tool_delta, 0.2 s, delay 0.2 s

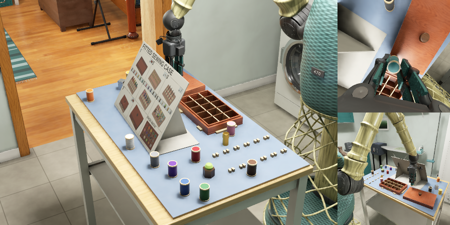R 1 898 1836, 0 100 1, 78 0 63, 30. Base. Camera 1032, -1 51 86, 100 3 0

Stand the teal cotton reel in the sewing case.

R414483504500499520496 B500500500
